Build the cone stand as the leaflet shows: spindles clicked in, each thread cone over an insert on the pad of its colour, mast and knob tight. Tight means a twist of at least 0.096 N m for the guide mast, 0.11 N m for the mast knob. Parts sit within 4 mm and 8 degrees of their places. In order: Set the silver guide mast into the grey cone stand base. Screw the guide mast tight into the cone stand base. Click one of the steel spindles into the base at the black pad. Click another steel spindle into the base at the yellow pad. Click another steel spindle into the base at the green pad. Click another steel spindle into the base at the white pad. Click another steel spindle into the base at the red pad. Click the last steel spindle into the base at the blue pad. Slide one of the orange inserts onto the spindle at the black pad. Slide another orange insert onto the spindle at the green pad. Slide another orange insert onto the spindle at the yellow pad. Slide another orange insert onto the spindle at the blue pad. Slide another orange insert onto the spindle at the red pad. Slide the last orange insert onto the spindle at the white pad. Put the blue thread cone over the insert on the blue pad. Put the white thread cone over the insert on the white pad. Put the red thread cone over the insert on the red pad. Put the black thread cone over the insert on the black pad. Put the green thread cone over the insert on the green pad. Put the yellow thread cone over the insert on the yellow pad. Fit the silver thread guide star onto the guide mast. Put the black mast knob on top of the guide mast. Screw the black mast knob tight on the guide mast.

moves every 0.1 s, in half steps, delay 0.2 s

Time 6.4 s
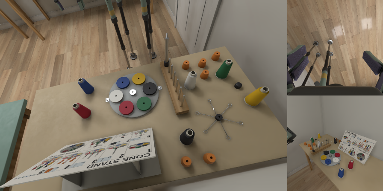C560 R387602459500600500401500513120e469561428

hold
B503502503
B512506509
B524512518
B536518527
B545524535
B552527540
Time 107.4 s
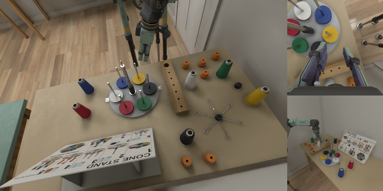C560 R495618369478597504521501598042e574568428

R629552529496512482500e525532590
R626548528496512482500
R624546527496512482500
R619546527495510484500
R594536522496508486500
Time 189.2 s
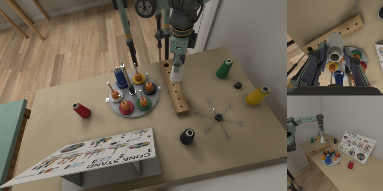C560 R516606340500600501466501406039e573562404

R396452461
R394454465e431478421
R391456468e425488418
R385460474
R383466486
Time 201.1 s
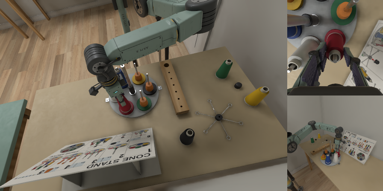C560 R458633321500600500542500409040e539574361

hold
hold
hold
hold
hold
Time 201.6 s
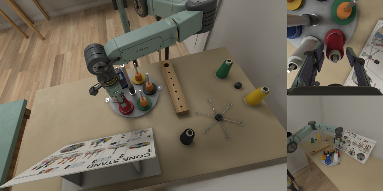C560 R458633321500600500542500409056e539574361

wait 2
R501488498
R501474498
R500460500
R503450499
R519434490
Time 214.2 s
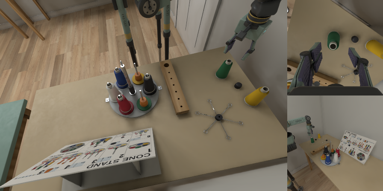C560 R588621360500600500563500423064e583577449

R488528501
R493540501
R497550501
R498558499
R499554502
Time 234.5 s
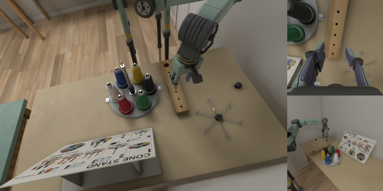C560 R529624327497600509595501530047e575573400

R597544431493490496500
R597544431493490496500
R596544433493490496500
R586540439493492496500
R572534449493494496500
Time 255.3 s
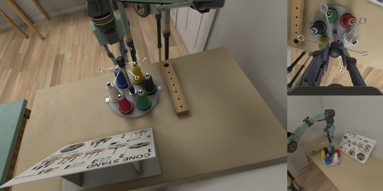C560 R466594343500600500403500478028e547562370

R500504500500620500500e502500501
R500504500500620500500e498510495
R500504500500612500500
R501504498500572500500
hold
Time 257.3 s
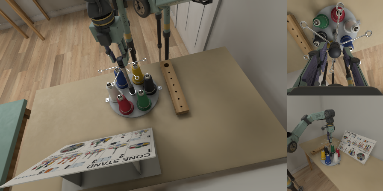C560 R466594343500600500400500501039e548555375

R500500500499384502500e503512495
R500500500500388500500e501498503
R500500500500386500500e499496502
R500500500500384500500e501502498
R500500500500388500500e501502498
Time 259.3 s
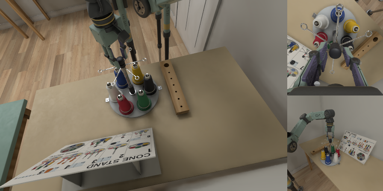C560 R466594343500600500552500586039e548554376

R500500500502474501500
R500500500
R500500500500500500500
hold
R500500500500508500500
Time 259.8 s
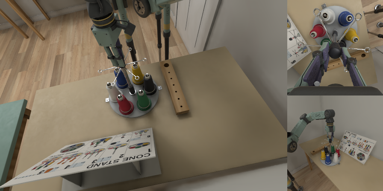C560 R466594343500600500524500597028e548554376

R500500500500548500500
R500500500500590500500
R500500500500614500500
R500500500500616500500e497530480
R498500499500616500500e498506495
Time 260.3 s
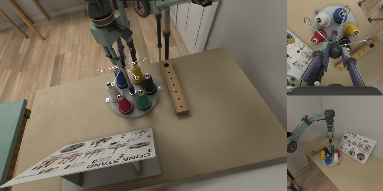C560 R466594343500600500571500571028e547561371

R500500500499614502500e499506497
R500500500499618502500e500502500
R498500499500618500500e499496502
R498500499500616500500e500500500
R497500501499616502500e502502501
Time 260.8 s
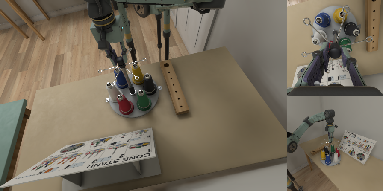C560 R466594343500600501596500472028e547562370

R499500502499620502500e503496504
R499500502499620502500e501504498
R497500501500618500500e499504497
R497500501500618500500e498498499
R499500502500616500500e500500500
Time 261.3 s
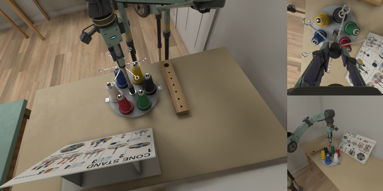C560 R466594343500600500522500403028e547563370

R499500502502616501500e502500501
R499500502502618501500e498502499
R499500502500616500500e499504497
R499500502500616500500e500500500
R499500502500620500500e501494503
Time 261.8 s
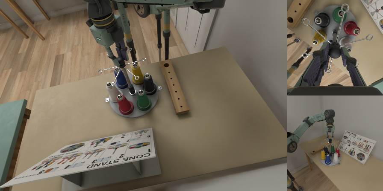C560 R466594343500600500426500432028e547563370

R500500500500618500500e500500500
R500500500500618500500e500500500
R500500500500618500500e500502500
R500500500500616500500e499504497
R500500500500616500500
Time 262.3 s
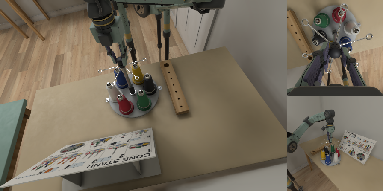C560 R466594343500600500406500533028e547563370

R500500500500608500500e498516490
R500500500500570500500e501496503
hold
R500500500500504500500
hold
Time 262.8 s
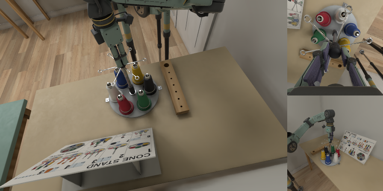C560 R466594343500600500452500588028e547565369

R500500500500500500511
hold
hold
hold
hold
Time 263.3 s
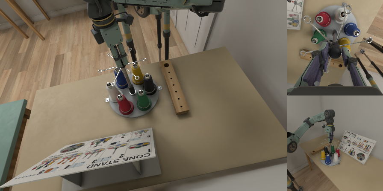C560 R466594343500600500452500588038e547565369

hold
R500500500500492500500
R500500500500454500500
R500500500500412500500
R500500500500392500500e507446535
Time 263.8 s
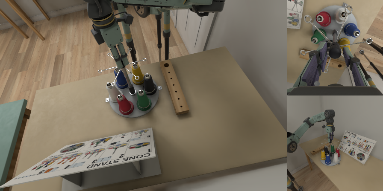C560 R466595343500600500441500580039e547563370

R500500500500388500500
R500500500500386500500e501472519
R500500500500386500500e500502500
R500500500500386500500e502502501
R500500500500388500500e501496503
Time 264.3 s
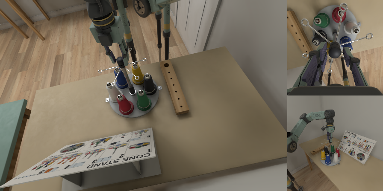C560 R466595343500600500400500492039e548554376

R500498500500388500500e501502498
R500500500500386500500e501510494
R500500500500388500500e501498503
R500500500500386500500e501498503
R500500500500388500500e501502498
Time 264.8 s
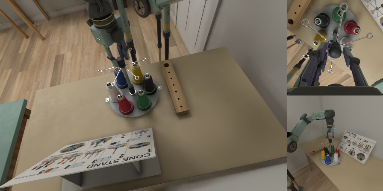C560 R466595343500600500456500410039e548554376

R500500500500388500500e501504498
R500500500500388500500e500500500
R500500500500386500500e500500500
R500500500500388500500e499498502
R500500500500384500500e500500500
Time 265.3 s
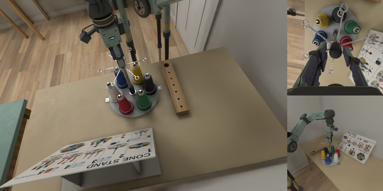C560 R466594343500600500553500415039e548554376

R500500500500386500500e500498500
R500500500500388500500e499496502
R500500500500388500500e499498502
R500500500500388500500e500506496
R500500500500386500500e500498500
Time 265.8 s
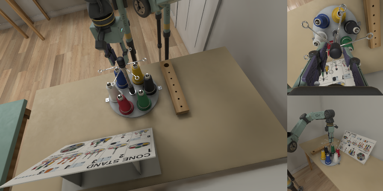C560 R466595343500600500600500503039e548554376

R500500500500388500500e499496502
R500500500500386500500e498502499
R500500500502394501483e500494504
R501500498502432501500
R500500500500474500500
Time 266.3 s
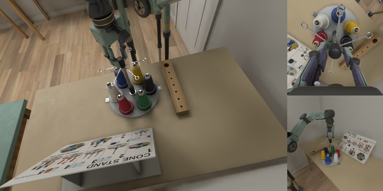C560 R466595343500600500550500586039e548554376

hold
R500500500500500500500
hold
R500500500500508500500
R500500500500546500500
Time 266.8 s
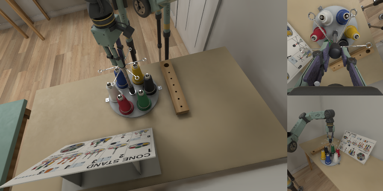C560 R466594343500600500540500592028e548552377

R500500500500588500500
R500500500500610500500e497558462
R500500500500610500500
R500500500500612500500e497526485
R500502500500614500500e500502500
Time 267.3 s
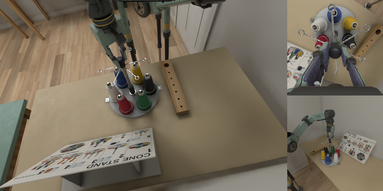C560 R466594343500600500591500542027e547563370

R500502500500614500500e501496503
R498502499500612500500e502498501
R498502499500614500500e502498501
R500502500500614500500e499504497
R500502500499614502500e500502500
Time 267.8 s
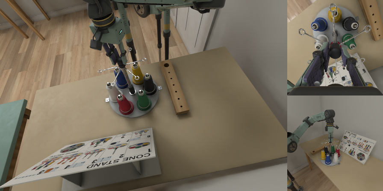C560 R466595343500600500583500444027e547562370

R498502499499614502500e503496504
R498502499500612500500e500500500
R497502501500612500500e500502500
R497502501500616500500e499506497
R497502501500612500500e501504498
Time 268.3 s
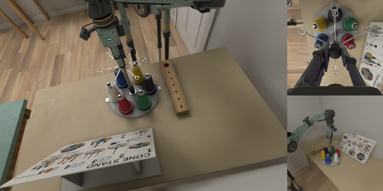C560 R466595343500600500494500400027e547563370

R497502501500614500500e501496503
R497502501500614500500e502500501
R499502502502614501500e501502498
R499502502502614501500e501502498
R499502502500616500500e500508496
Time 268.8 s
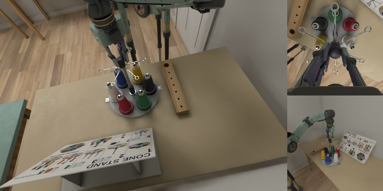C560 R466595343500600500412500453027e547563370

R499502502500614500500e500502500
R499502502500612500500e500494504
R499502502502612501500e500502500
R499502502502614501500
R499502502500608500500e498516490
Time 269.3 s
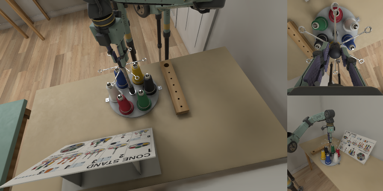C560 R466595343500600500414500551027e547563370

R499502502500566500500e501496503
R499502502500524500500
hold
hold
R500502500500500500512
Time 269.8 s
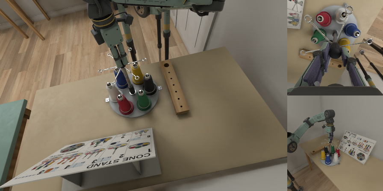C560 R466595343500600500450500587027e547564369

hold
hold
hold
R500500500500492500500
R500500500500454500500
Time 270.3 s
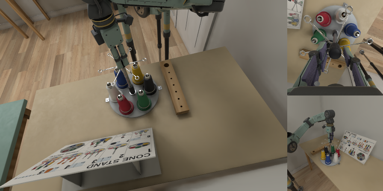C560 R466595343500600500450500587039e547565369

R500498500500412500500e507456526
R500498500500392500500
R500500500500388500500
R500502500500386500500e503474520
R500500500499384502500e503500504
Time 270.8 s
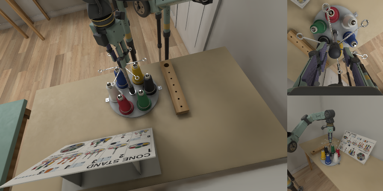C560 R466595343500600500405500532039e548555375

R500500500499386502500e503512495
R500500500500386500500e501498503
R500498500500384500500e499496502
R500498500500386500500e501504498
R500500500500386500500e501504498
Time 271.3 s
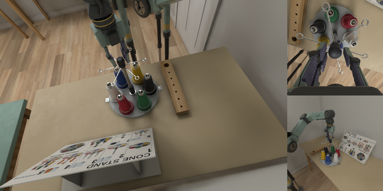C560 R466595343500600500425500434039e548554376

R500502500500388500500e500502500
R500500500500386500500e500500500
R500500500500386500500e502498501
R500500500500386500500e502498501
R500500500500384500500e501498503
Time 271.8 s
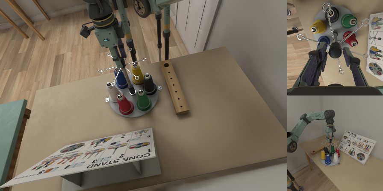C560 R466595343500600500517500401039e548554376

R500500500500388500500e501498503
R500500500500386500500e500500500
R500500500500388500500e502506496
R500500500500386500500e502500501
R500500500500386500500e501496503
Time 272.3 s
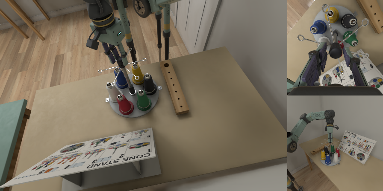C560 R466595343500600500594500465039e548554376

R500500500500386500500e500502500
R500500500500384500500e500508496
R500500500500386500500e501498503
R500500500500384500500e501496503
R500500500500392500483e500486509
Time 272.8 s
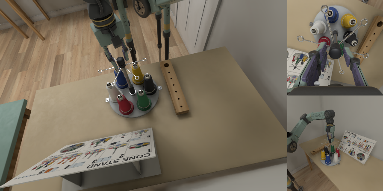C560 R466595343500600500578500562039e548554376

R500500500500434500500
R500500500500474500500
hold
hold
R500500500
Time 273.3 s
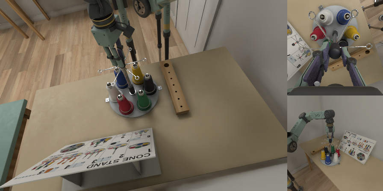C560 R466595343500600500537500593028e548552378

R500500500500508500500
R500500500500546500500
R500500500500588500500e501548469
R500500500500608500500
R500500500500612500500
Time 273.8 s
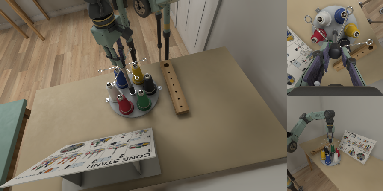C560 R466595343500600500565500576027e548557374

R500500500500614500500e497522485
R498500499500612500500e499504497
R498500499500612500500e499504497
R498500499500616500500e501504498
R498500499500616500500e501494503
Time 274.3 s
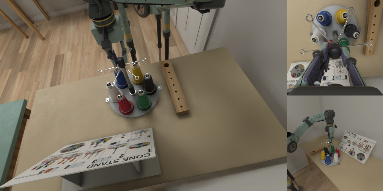C560 R466595343500600500599500485027e547563370

R498500499500616500500e500500500
R498500499502614501500e500500500
R498500499502612501500e499504497
R497500501499614502500e500502500
R497500501499612502500e502494505
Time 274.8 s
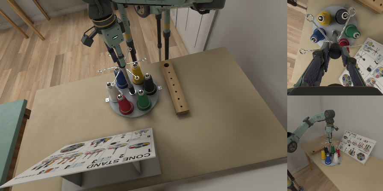C560 R467595343500600500536500407027e547563370

R497500501502616501500e502498501
R497500501500614500500e499502497
R497500501500614500500e501504498
R497500501502616501500e500500500
R499500502502614501500e501496503
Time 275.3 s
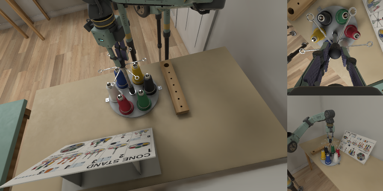C560 R466595342500600500438500421027e547563370

R499500502500614500500e501496503
R499500502500614500500e499506497
R499502502500614500500e500500500
R499502502500616500500e503494504
R499502502500616500500e501502498
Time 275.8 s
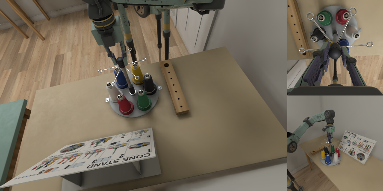C560 R466595342500600500401500512027e547563370

R499502502502614501500
R499502502502608501500e497516492
R500502500500570500500
Re502492505
R500502500500504500500
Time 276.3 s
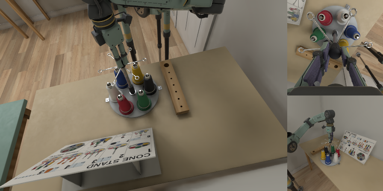C560 R466595343500600500449500586027e547565369

hold
R500502500500500500512
hold
hold
hold
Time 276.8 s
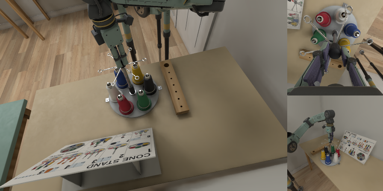C560 R466595343500600500450500587032e547565369

R502498501500492500500
R500498500500454500500
R500500500500412500500
R500500500500392500500e505446534
R500500500500386500500
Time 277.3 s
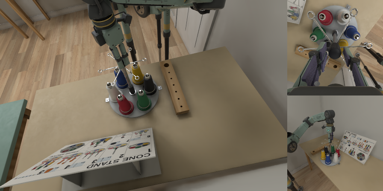C560 R466595343500600500426500567040e548561372

R500500500500384500500e501472519
R500500500500386500500e500502500
R500500500500386500500e501512494
R500500500500386500500e502500501
R500498500500386500500e502498501
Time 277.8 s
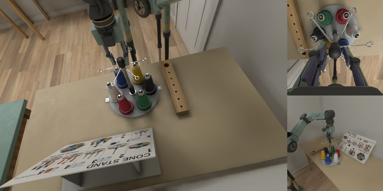C560 R466595343500600500404500470040e548555376

R500500500500386500500e501502498
R500500500500384500500e501504498
R500500500500388500500e500502500
R500500500500386500500e500500500
R500500500500384500500e501498503
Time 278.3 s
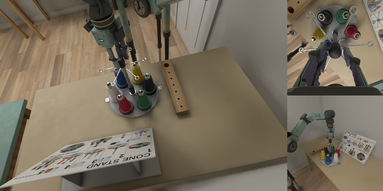C560 R466595343500600500476500403040e548555376

R500500500500388500500e501498503
R500500500500388500500e502498501
R500500500500386500500e502498501
R500500500500386500500e500500500
R500500500500388500500e500508496
